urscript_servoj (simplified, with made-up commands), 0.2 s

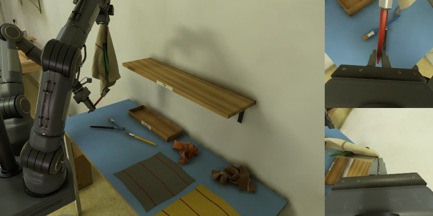R joints -40 21 8 54 -9 58 -99, 488 97 612, 57 68 -47, 30 36 88, 2. L joints 48 21 36 121 -1 22 -63, 440 224 107, 37 -42 -83, -70 -72 5, 14. Torso joints 522. Base. Camera -74 -911 784, 60 64 -48, 75 -66 6
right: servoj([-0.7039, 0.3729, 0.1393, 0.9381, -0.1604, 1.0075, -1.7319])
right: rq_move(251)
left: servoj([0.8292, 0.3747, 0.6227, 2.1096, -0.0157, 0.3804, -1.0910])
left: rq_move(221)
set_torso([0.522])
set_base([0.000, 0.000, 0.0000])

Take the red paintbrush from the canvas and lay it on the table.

right: servoj([-0.6945, 0.3588, 0.1412, 0.9677, -0.1544, 0.9903, -1.7370])
right: rq_move(255)
left: servoj([0.6750, 0.3031, 0.4420, 2.1167, -0.1283, 0.4385, -0.8872])
left: rq_move(255)
set_base([0.000, 0.000, 0.0001])
